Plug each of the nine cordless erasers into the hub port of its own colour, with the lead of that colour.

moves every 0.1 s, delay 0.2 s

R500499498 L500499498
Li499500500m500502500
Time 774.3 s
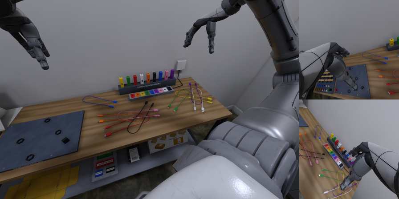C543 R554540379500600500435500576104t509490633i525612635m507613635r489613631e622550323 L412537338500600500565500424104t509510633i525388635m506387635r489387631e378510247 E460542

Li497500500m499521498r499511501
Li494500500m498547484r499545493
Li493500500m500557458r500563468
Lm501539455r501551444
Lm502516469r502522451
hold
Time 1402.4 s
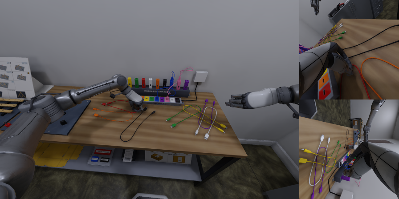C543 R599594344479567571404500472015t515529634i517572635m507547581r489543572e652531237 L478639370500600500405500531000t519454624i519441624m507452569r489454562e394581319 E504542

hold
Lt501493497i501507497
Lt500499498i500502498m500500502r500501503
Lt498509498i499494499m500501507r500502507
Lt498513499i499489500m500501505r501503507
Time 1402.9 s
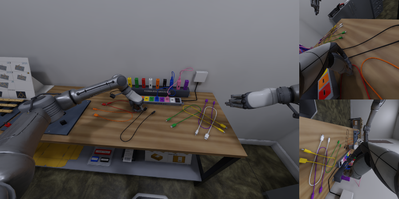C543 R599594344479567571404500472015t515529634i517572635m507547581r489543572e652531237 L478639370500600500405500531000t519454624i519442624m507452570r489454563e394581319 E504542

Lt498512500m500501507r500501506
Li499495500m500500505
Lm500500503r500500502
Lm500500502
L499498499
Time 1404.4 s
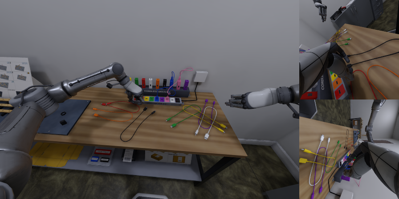C543 R599594344479567571404500472015t515529634i517572635m507547581r489543572e652531237 L478621370500600500405500531010t517468622i518430624m507454580r489457572e392573321 E504542

R469499501 L471493507500492500500t500502500i500498500e483492491
R453499502 L455490511500487499500e473490484
R445498503 L448490513500483499500
R440499503500500500500 L447491514500481500500
R440499503 L451492513500480500500
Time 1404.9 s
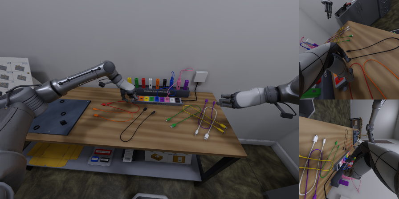C543 R583594346480567571404500472015t515529634i517572635m507547581r489543572e652534243 L463618374501600500401501515012t516470622i518429624m507453580r489457572e382569314 E504542

R440499503 L456494512500480500500
R440499503 L459494510500479500500
R439499503 L463496509500479501500
R439499503 L465497508500480501500e484490484
R440499503 L469498508500480500500
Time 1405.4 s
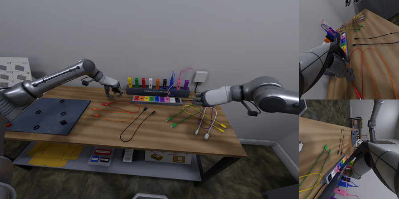C543 R550594348480568571404500472015t515529634i517572635m507547581r489543572e650543262 L439615381500600500403500475013t516470622i518429624m507453580r489457572e370565303 E504542

R441500503 L471499507500480500500
R440500503 L473500506500480500500
R440500504 L475501506501479500500
R441499504 L477502506501479500500
R441500503 L479503504500480500500
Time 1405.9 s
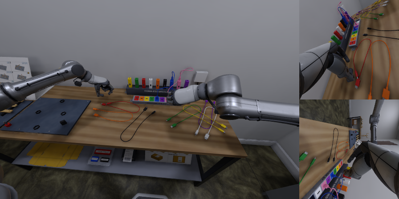C543 R522594350480567571404500472015t515529634i517572635m507547581r489543572e636563288 L426615385501600500416500445013t516470622i518429624m507453580r489457572e363561295 E504542

R441499503 L481504504500480500500
R443499503 L482505504500480501500
R451500502 L484507503501480501500
R461500501 L487508503501480500500
R473499501 L489511502500479500500
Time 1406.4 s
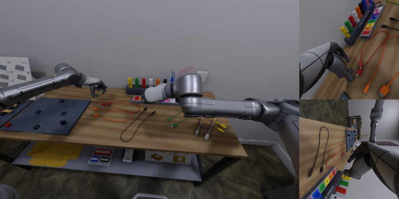C543 R493594352480567571404500473015t515529634i517572635m507547581r489543572e611575309 L416618387500600499441500419013t516470622i518429624m507453580r489457572e360561290 E504542

R482499501 L491512502500480500500
R491500500500500500500 L494515500500484501500
L497514500501489501500
L500510499
hold
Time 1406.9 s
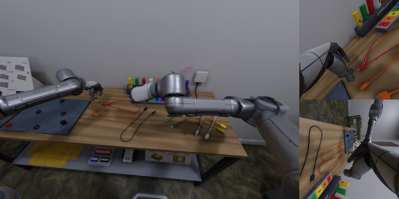C543 R484594352480567571404500473015t515529634i517572635m507547581r489543572e602577314 L411626389500600500469500405013t516470622i518429624m507453580r489457572e360566288 E504542

R501499499 L501499499500500500500
hold
hold
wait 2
R502499499
R503499499 L502498498
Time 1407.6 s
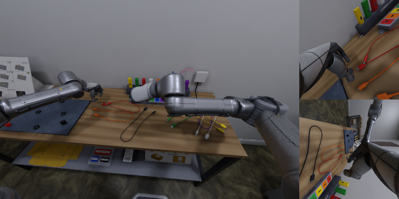C543 R484594352480567571404500473015t515529634i517572635m507547581r489543572e602577314 L411627389500600500469500405013t516470622i518429624m507453580r489457572e360567288 E504542

hold
hold
hold
L507511496500499500500
L513523493500498500500
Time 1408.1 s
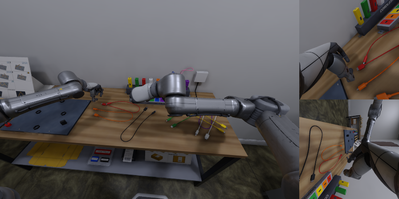C543 R485594353480567571404500473015t515529634i517572635m507547581r489543572e603577314 L412626389500600500469500405013t516470622i518429624m507453580r489457572e360567288 E504542

L512528493e506518504
L506523497
L502516499
L501511499
L500505499
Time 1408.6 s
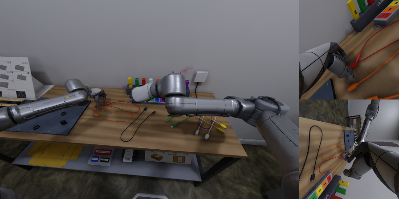C543 R485594353480567571404500473015t515529634i517572635m507547581r489543572e603577314 L415638387500600499471500404013t516470622i518429624m507453580r489457572e361574288 E504542

L500502499
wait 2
Lt501496500i500503501
Lt501495500i500504501
Lt501495500i500505500
L501501498t501495500i501505500
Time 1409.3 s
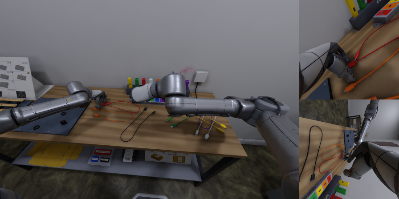C543 R485594353480567571404500473015t515529634i517572635m507547581r489543572e603577314 L415639387501600500471500404009t517467623i518431624m507453580r489457572e361575288 E504542

Lt501495500i501505500
Lt500499500i500501500
Lt501494497i501506497m500500498r500500498
Lt501488495i502511494m500500496r500500497
Lt502484494i503515493r500500497
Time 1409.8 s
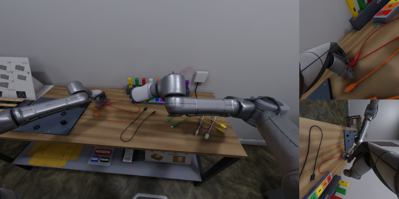C543 R485594353480567571404500473015t515529634i517572635m507547581r489543572e603577314 L415639387501600500471500404004t517464623i518433624m507453580r489457571e361575288 E504542

Lt501485495m500500496r500500497
L501496499t501486495m500500497r500500497
L501491499t501486495m500500497r500500497
L502482498t501486495m500500497r500500497
L505473497t501486495m500500497r500499497
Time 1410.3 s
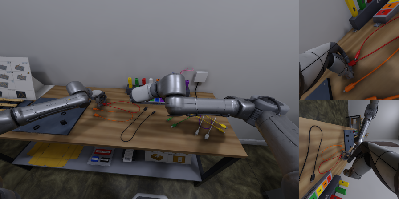C543 R485594353480567571404500473015t515529634i517572635m507547581r489543572e603577314 L415639387501600500471500404002t518462622i520435623m507453574r489457566e361574288 E504542

L507469495499502497500t501486495m500500497r500499497
L508470495497505492500t501486495m500500497
L508474494495508487500t501486495m500499498r500499498
L509478494494509484500t501486495m500499498
L510481494493509484500t501486495m500499499r500499499
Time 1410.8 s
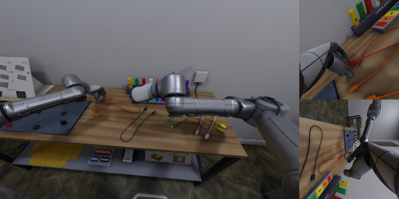C543 R485594353480567571404500473015t515529634i517572635m507547581r489543572e603577314 L418627385507600497467500406002t518462622i520435623m507453569r489456562e359566287 E504542

L511482494493509484500
R500498496 L512484493492510485500t501486495m500499499r500499499
R497496492501499501500 L513486493491510485500
R493493488503498501500 L515487493491510485500
R490492485504496501500 L515488492491510485500
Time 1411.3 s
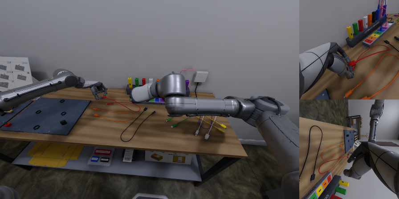C543 R485594352480567571404500473015t515529634i517572635m507547581r489543572e602577314 L424618382532593482451500413003t518462622i520435623m507451568r489454560e360564289 E504542

R489492484504495502500 L516488491490510486500
R489493486504495503500 L517489491489509486500e514511517
R490495490505495503500 L519490491489509486500
R490497493506494502500 L520491490489510487500
R491500496506494502500 L521492489488510488500
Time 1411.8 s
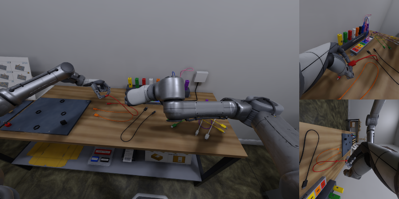C543 R478590345472561574406499465015t515529634i517572635m507547581r489543572e600579315 L434611377551575458436500423003t518462622i520435623m507451567r489454560e365569296 E504542

R491501499505494502500 L522491489488510488500
R492503502505494503500 L524491488487509488500
R492503505505494503500 L527492486487509489500
R492505507505494503500 L530494484487510489500
R491507510506495502500 L532494483487510490500
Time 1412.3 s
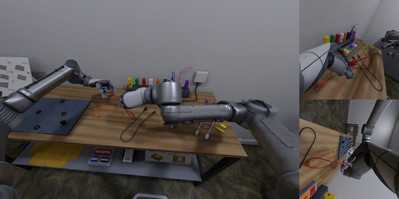C543 R473591345462553576410499456015t515529634i517572635m507547581r489543572e598583314 L444607371555555437425500434003t518462622i520435623m507451567r489454560e374576303 E504542

R490509513505495502500 L532494483487509491500e520512515
R490509515 L529494485489507493500
R491508514502498501500 L524496487491505494500
R492507511 L519497489494504496500
R494505509 L513497492496503498500
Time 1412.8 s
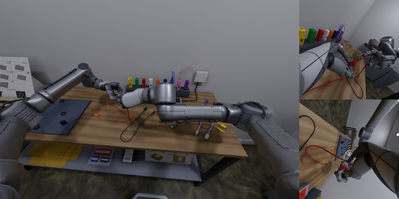C543 R468594352455547576414500449015t515529634i517572635m507547581r489543572e595584315 L459603362551531420416500446003t518462622i520435623m507451567r489454560e381582309 E504542

R496503506 L507498496
R498503505
R498502503 L501499498
R499501502
hold
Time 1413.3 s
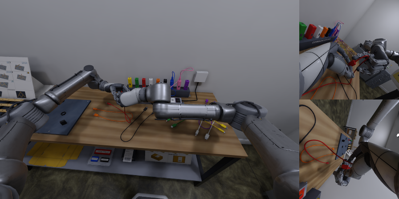C543 R465597356454546576414500449015t515529634i517572635m507547580r489543572e593585316 L463603360549526417414500449003t518462622i520435623m507451567r489454560e383583309 E504542

L501499499
hold
Rm500500499
hold
Rr500500499
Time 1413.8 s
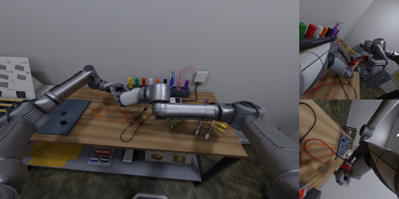C543 R464597357454546576414500449015t515529634i517572635m507547580r489543572e593585316 L463603360549526417414500449003t518462622i520435623m507451567r489454560e383583309 E504542

hold
Rm500500501
Lt504486494i501513494
R500497501498501496500
R498496503495502492500r500500501
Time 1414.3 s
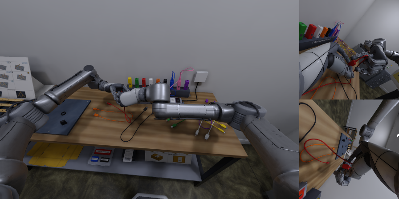C543 R464597357454546576414500449015t515529634i517572635m507547580r489543571e593585316 L463603360549526417414500449003t518462622i520435623m507451567r489454560e383583309 E504542

R497494503494502490500
R497495502495502491500
R499496501497502494500
hold
hold
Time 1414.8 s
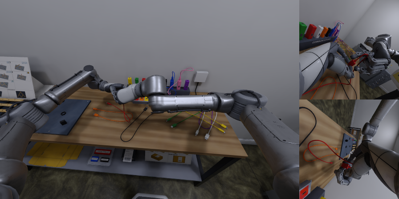C543 R464596358463556574413508451015t515529634i517573635m507547580r489543571e588572321 L463603360549526417414500449003t518462621i519435623m507451567r489454560e383583309 E504542

Rt500501500
Rt501505500i500496500
hold
Rt501504500i500496500
Rt501504500i500496500
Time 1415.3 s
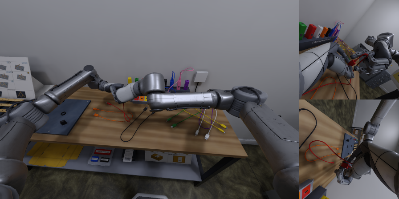C543 R464596358464557574413508452011t515531634i517571635m507547580r489543571e588571321 L463603360549526417414500449003t518462621i519435623m507451567r489454560e383583309 E504542

Ri500496500
Rt500499500i500496500
Ri501496500
Rt501506499i501495499
Rt502521494i503482493m500500497r500500497
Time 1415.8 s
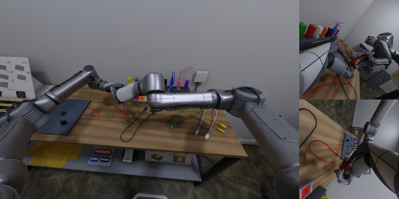C543 R464596358464557574413508452007t516533634i517565636m507547580r489543571e588571321 L463603360549526417414500449003t518462621i519435623m507451567r489454560e383583309 E504542

Rt504533487i505470486
Rt504536483i506467482m500500496r500500497
Rt504536483m500500497r500500497
Rt504535484m500500497r500500497
Rt504535484i506466483m500500497r500500497
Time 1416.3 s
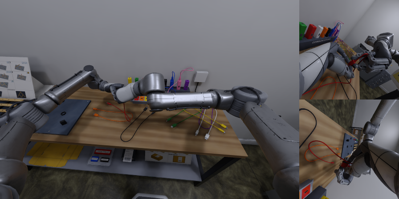C543 R464596358464557574413508452002t516537634i518563635m507547577r489543568e588571321 L463603360549526417414500449003t518462621i519435623m507451567r489454560e383583309 E504542

Rt504536483m500500497r500501497
Rt504536483i506466482m500500497r500501497
Rt505536483m500500497r500501497
Rt505536483m500500497
Rt504536483m500500497r500501498
